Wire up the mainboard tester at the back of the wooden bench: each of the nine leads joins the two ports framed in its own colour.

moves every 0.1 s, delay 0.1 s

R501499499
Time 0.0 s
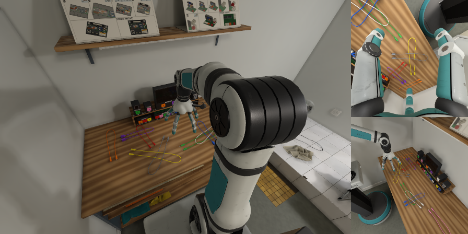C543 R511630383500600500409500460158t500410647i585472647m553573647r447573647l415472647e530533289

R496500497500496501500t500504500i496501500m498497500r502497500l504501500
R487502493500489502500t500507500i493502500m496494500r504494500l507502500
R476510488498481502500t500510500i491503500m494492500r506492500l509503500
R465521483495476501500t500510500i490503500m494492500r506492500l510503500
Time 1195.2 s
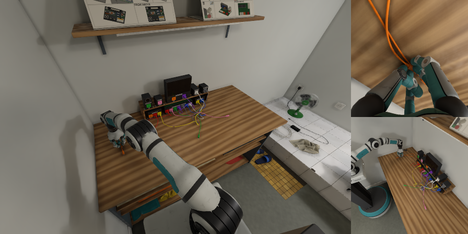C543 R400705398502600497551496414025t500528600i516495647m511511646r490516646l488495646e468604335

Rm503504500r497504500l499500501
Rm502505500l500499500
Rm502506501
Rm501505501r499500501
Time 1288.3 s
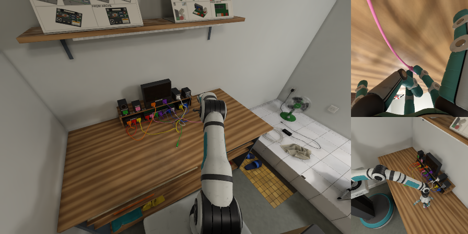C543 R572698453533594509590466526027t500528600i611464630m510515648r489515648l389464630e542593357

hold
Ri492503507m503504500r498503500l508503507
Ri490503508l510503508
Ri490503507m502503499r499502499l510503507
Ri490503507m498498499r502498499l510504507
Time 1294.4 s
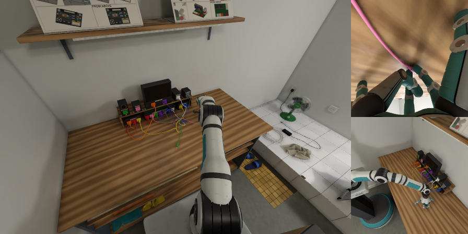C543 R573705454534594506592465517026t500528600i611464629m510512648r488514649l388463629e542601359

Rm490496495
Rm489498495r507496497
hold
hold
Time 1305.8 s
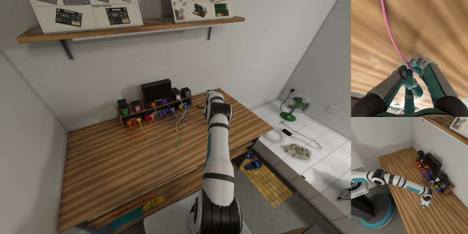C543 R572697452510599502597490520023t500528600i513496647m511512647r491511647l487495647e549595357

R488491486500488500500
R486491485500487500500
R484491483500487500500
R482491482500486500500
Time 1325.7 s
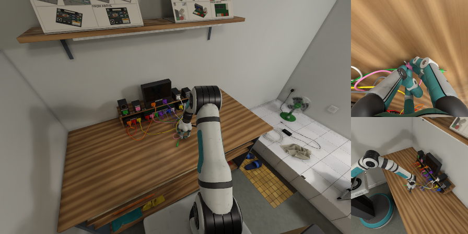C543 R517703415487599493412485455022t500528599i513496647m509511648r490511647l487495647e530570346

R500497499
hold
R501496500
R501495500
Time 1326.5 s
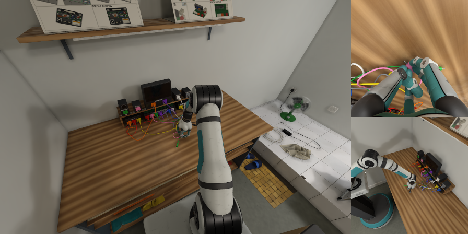C543 R517700415487599493412485455023t500528599i513496647m509512648r489511647l487495647e530569345

R501494499
R500496499
R500498499
hold
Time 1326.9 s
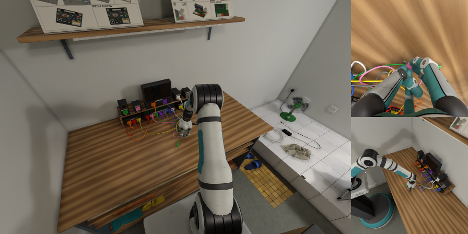C543 R517698415487599493412485455023t500527599i513496647m509512648r489511647l487495647e530568345

hold
R502498494500508501500
R502497488500517501500
R502496486501521500500
R501496485501522500500
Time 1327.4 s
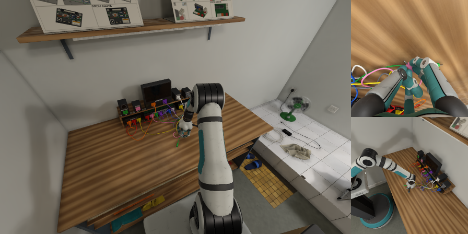C543 R518698413485599494407484466023t500528599i513496647m509512648r489511647l487495647e531565343

R501496485500523500500
R500496485500525500500
R499497485500526500500
R498496484500527500500
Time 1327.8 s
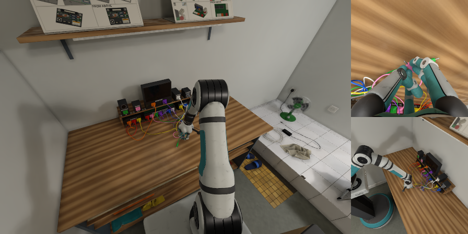C543 R518697407484599501401484500023t500528599i513496647m509512648r489511647l487495647e531560338

R496496484500528500500
R495497485500529500500
R494497486500530501500
R492497487500531501500
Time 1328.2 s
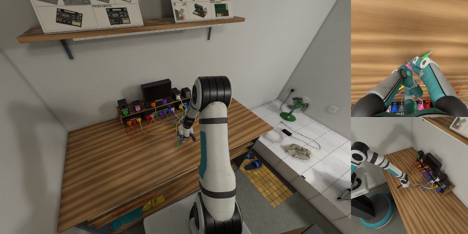C543 R516696401486599507410484540023t500528599i513496647m509512648r489511647l487495647e530554333

R491497488499532500500
R490497489499532500500
R489497490500533500500
R488498492500533500500
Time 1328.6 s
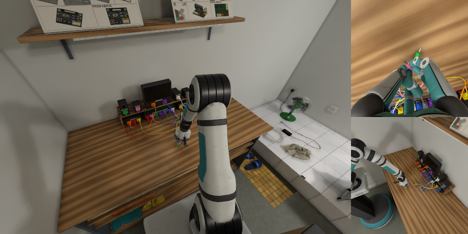C543 R512695397490599512438484577023t500528599i513496647m509512648r489511647l487495647e527551328

R487498494500532500500
R487498496500532500500
R487498498500532500500
R487499500500533500500
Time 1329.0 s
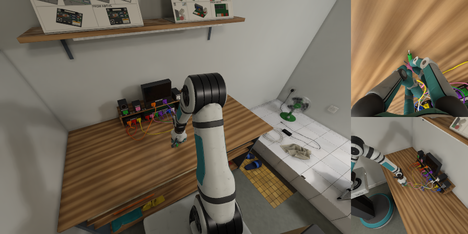C542 R503690399497599515475484596023t500527599i513496647m509512648r489511647l487495647e517546331

R487499501500534500500
R486499503500535501500
R486499506501535501500
R487499507500535500500
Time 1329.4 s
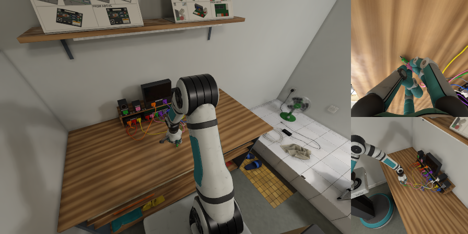C542 R497690399504599515523485596023t500528599i513496647m509512648r489511647l487495647e512547331

R487499509500536500500
R488500512500536500500
R489500513500535500500
R491500514501534500500
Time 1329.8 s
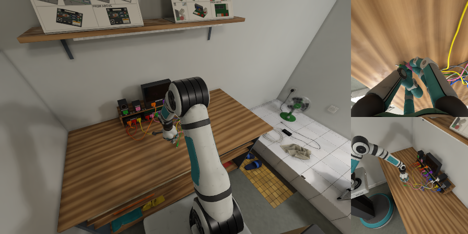C542 R491690403511599511568484571023t500528599i513496647m509512648r489511647l487495647e507552335

R492500515501534500500
R493501516500533501500
R494501518500533501500
R496501518500532500500
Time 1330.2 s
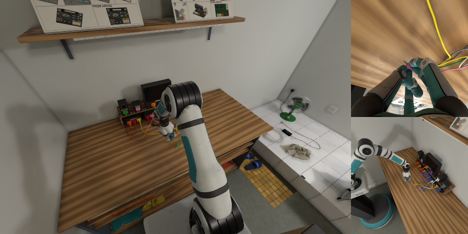C542 R487691410516599503596484523023t500528599i513496647m509512648r489511647l487495647e504558340

R498500518501531500500
R499500519501530500500
R500501519500529500500
R501502518500528500500
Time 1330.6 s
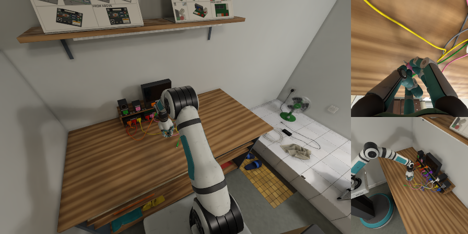C542 R485691418515599496596484477023t500528599i513496647m509512648r489511647l487495647e504566346

R502501517501527500500
R503500517501526500500
R504501517500525501500
R504501516500523501500
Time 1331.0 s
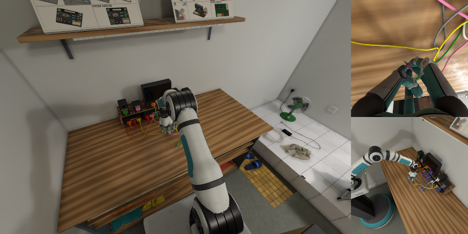C542 R485692426513599490578484440023t500527599i513496647m509512648r489511647l487495647e504573351

R504501515500521500500
R505500514500520500500
R504500510501515500500
R502500504501507500500
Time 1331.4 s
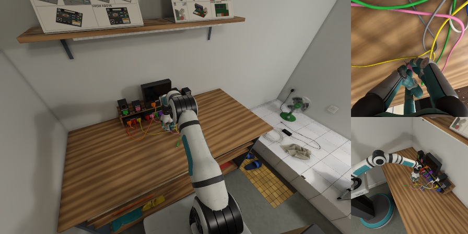C542 R486693432509599487558484420023t500528599i513496647m509512648r489511647l487495647e506581356

R501499500
R501499499500500500500
hold
hold
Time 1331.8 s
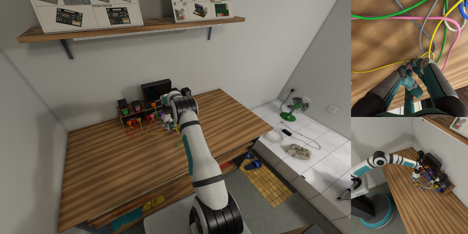C542 R487693434508599486549484415023t500528599i513496647m509512648r489511647l487495647e507582356

R503501494499502499500
R505503489499504499500
R506505486499503499500
R506505485
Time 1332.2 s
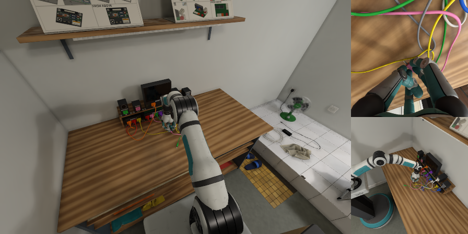C542 R488694432508599485547483413023t500528599i513496647m509512648r489511647l487495647e507581356

R504504488
R503503493
hold
R501500498
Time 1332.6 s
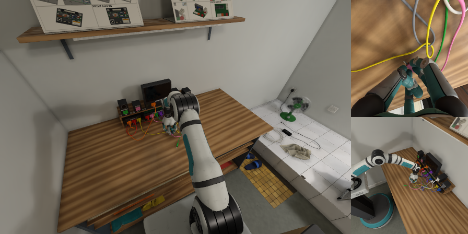C542 R489696427509598485546482413023t500528599i513496647m509512648r489511647l487495647e507578355

hold
hold
B500501500
B500510500
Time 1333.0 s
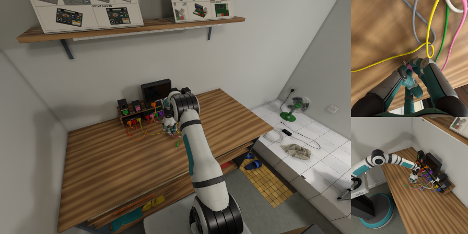C542 R490697427509598484546482413023t500527599i513496647m509512648r489511647l487495647e507578355

B499524500
B499536499
B499537499
B499527500
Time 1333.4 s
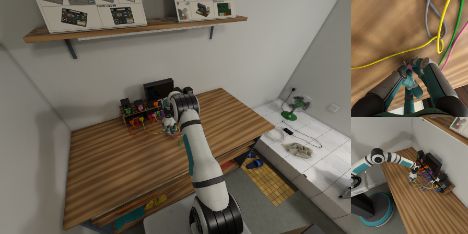C543 R488705419508598484546482413023t500528599i513496647m509512648r489511647l487495647e505587347

B499511500
hold
hold
hold
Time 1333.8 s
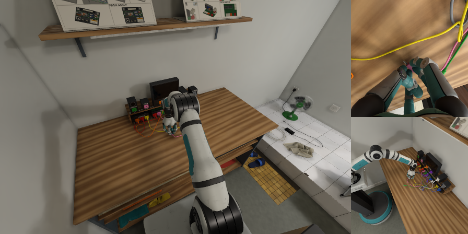C544 R492703422509598484545482413023t500528599i513496647m509512648r489511647l487495647e510584350

hold
hold
hold
hold
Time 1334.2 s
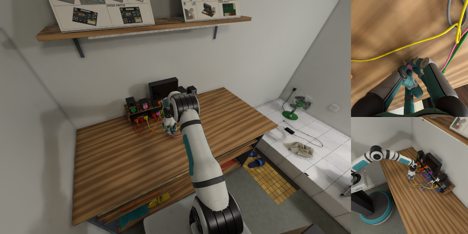C543 R491698424509598484546482413023t500528599i513496647m509512648r489511647l487495647e508580352

R500499504
R498499508
R497499511
R496499513
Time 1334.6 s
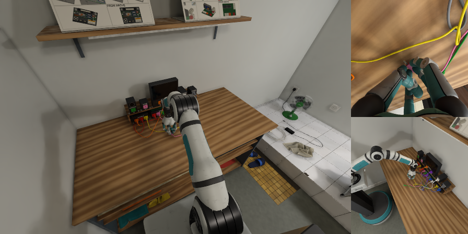C543 R490698426509598484546482413023t500528599i513496647m509512648r489512647l487495647e508582353

R497499512
R498499509
R499499504
R500499501
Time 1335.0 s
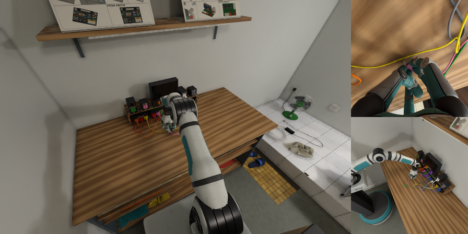C543 R489698431509598484546482413023t500527599i513496647m509512648r489511647l487495647e508587355

hold
hold
R499499503
R497499507
R496499510
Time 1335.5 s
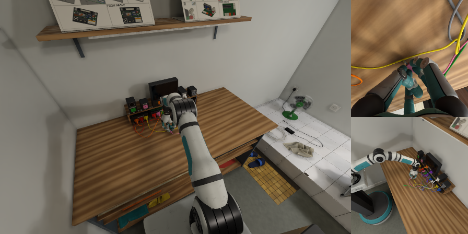C543 R488698432509598484546482413023t500528599i513496647m509512648r489511647l487495647e507588356

R495500512499500500500
R495500512
R495501511499500499500
R497501508498500499500
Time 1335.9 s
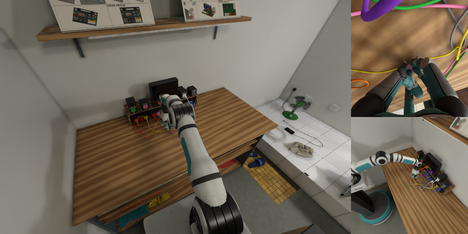C543 R486698437509598483546481413023t500528599i513496647m509512648r489511647l487495647e506596358

R498503504
R500502501
R500501499500500500500
hold
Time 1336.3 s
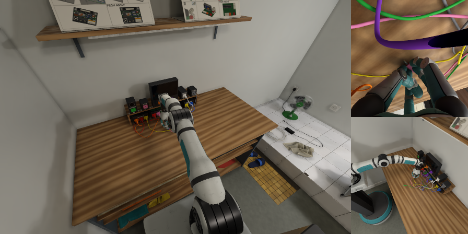C543 R485700440510598481545479413023t500528599i513496647m509512648r489511647l487495647e506604359

hold
hold
Rt500500501m503504500r497504500
hold
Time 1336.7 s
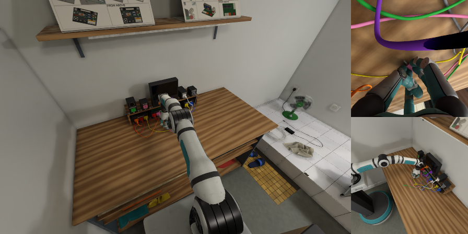C543 R485700440510598481545479413023t500528599i513496647m509512648r489512647l487495647e506604359

Rr497504500
Rt500500499m503504500r497504500
Rm503504500r498504500
Rm503504500
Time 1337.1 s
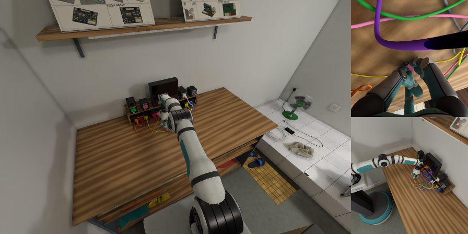C543 R485700440510598481545479413030t500528599i513496647m512516648r486516647l487495647e506604359

Rm502503499r500503500
Rt500500501
Rm500501499
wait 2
R501497499
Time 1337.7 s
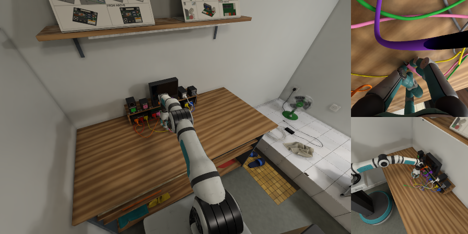C543 R485700440510598481545479413035t500528600i513496647m514520647r486520647l487495647e506604359

R501495499
R501492499t500500499
R501490498
R502487496
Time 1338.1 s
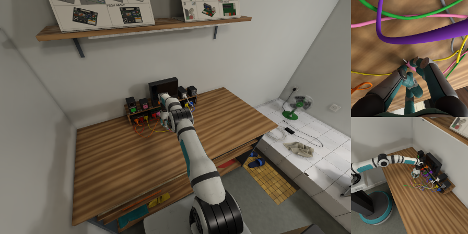C543 R485698440510598481545479413035t500528599i513496647m514520647r486520647l487495647e506603359

R503487495
R503491496t500500501
hold
hold
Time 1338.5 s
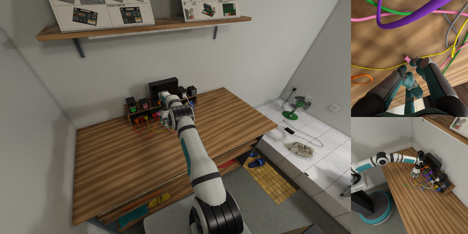C542 R491695441510598481546479414035t500528599i513496647m514520647r486520647l487495647e513599361

hold
R501499498500489500500
R501499498501478501500
R501498497502471501500t500500499
R501499496502466501500
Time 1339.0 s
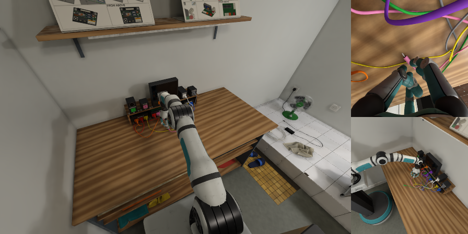C543 R486694438512598483559479422035t500528600i513496647m514520647r486520647l487495647e505596357

R501499496502460502500
R502499496501456502500
R502499496501453502500
R502499496500451503500t500500501
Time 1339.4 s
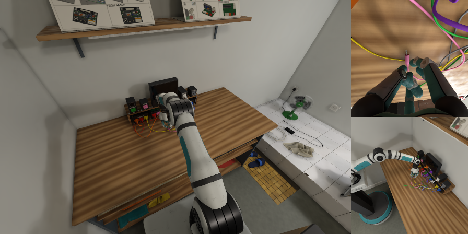C543 R486694437516599494592483466035t500528599i513496647m514520647r486520647l487495647e504586354

R503499496499450503500
R503499496499450503500
R503499496499451503500
R502499497499452503500
